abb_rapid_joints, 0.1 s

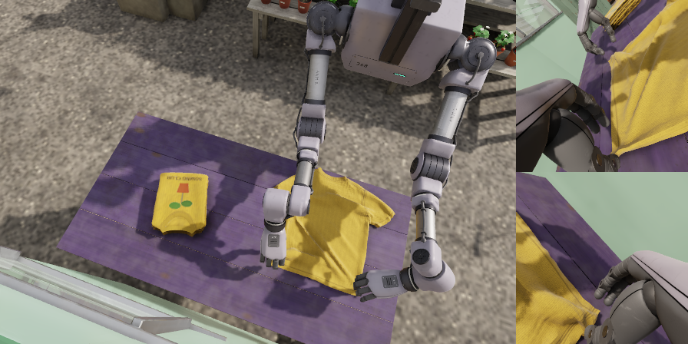R joints 43 -11 66 1 -73 -14, 698 -138 61, 2 1 -100, 95 32 2, 35, tips 15 22 124, 23 72 125, 5 72 125, -13 72 122, -34 73 110. L joints 52 1 53 42 -82 -73, 701 158 62, 20 -10 -98, -29 94 -15, 37, tips 15 -21 124, 23 -72 125, 5 -73 125, -13 -73 122, -34 -74 109. Torso joints 391. Base. Camera 909 -146 1138, -39 -13 -91, -33 94 1
T_ROB_R: MoveAbsJ [43.1,-11.2,66.3,0.5,-72.5,-13.8], vmax, fine, tool0;
T_ROB_R: g_MoveTo 34.9;
T_ROB_R: Set_thumb [14.9,22.2,124.3];
T_ROB_R: Set_index [22.7,72.2,125.3];
T_ROB_R: Set_middle [5.0,71.9,124.9];
T_ROB_R: Set_ring [-13.0,72.0,121.6];
T_ROB_R: Set_little [-33.5,73.0,109.6];
T_ROB_L: MoveAbsJ [52.2,1.0,53.1,41.6,-82.4,-73.0], vmax, fine, tool0;
T_ROB_L: g_MoveTo 36.7;
T_ROB_L: Set_thumb [15.1,-20.9,124.3];
T_ROB_L: Set_index [22.8,-72.5,125.2];
T_ROB_L: Set_middle [5.0,-72.8,125.2];
T_ROB_L: Set_ring [-13.1,-72.9,121.8];
T_ROB_L: Set_little [-33.7,-73.8,109.0];
Set_torso [390.5];
Set_base [0.0,0.0,0.0];

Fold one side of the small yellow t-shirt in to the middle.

T_ROB_R: MoveAbsJ [44.3,-9.2,69.8,6.5,-78.5,-20.2], vmax, fine, tool0;
T_ROB_R: g_MoveTo 36.2;
T_ROB_R: Set_thumb [15.0,21.4,124.3];
T_ROB_R: Set_index [22.4,72.7,125.2];
T_ROB_R: Set_middle [5.0,72.1,124.8];
T_ROB_R: Set_ring [-13.4,72.5,121.6];
T_ROB_R: Set_little [-34.0,73.8,109.6];
T_ROB_L: MoveAbsJ [52.2,1.9,56.8,41.7,-85.4,-69.0], vmax, fine, tool0;
T_ROB_L: g_MoveTo 36.5;
T_ROB_L: Set_thumb [15.1,-20.2,124.1];
T_ROB_L: Set_index [23.3,-73.1,125.6];
T_ROB_L: Set_middle [5.0,-72.5,124.9];
T_ROB_L: Set_ring [-13.3,-73.0,121.8];
T_ROB_L: Set_little [-33.6,-73.8,108.9];
Set_base [-0.1,-0.1,0.0];
